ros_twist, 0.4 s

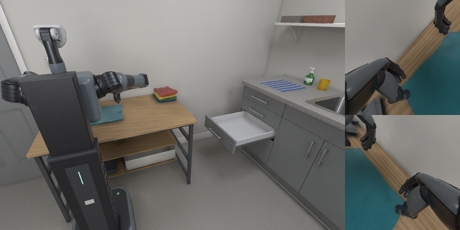R 684 -240 834, -1 -1 -100, 98 20 -1, 31, tips 16 23 123, 26 70 125, 6 71 125, -15 71 121. L 707 -10 830, 0 -1 -100, -95 31 0, 31, tips 17 -23 123, 26 -71 125, 6 -70 125, -15 -71 121. Base. Camera -920 -238 1515, 83 -28 -48, -33 -94 -1

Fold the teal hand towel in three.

right_twist: {linear: {x: 0.039, y: -0.007, z: -0.046}, angular: {x: 0.01, y: -0.03, z: 0.00}}
right_gripper: {position: 0.030}
right_thumb: {thumb_x: 0.000, thumb_y: 0.000, thumb_z: 0.000}
right_index: {index_x: 0.000, index_y: 0.000, index_z: 0.000}
right_middle: {middle_x: 0.000, middle_y: 0.000, middle_z: 0.000}
right_ring: {ring_x: 0.000, ring_y: 0.000, ring_z: 0.000}
left_twist: {linear: {x: 0.024, y: -0.003, z: -0.049}, angular: {x: -0.02, y: -0.02, z: 0.00}}
left_gripper: {position: 0.031}
left_thumb: {thumb_x: 0.000, thumb_y: 0.000, thumb_z: 0.000}
left_index: {index_x: 0.000, index_y: 0.000, index_z: 0.000}
left_middle: {middle_x: 0.000, middle_y: 0.000, middle_z: 0.000}
left_ring: {ring_x: 0.000, ring_y: 0.000, ring_z: 0.000}
cmd_vel: {linear: {x: 0.000, y: 0.000}, angular: {z: 0.000}}
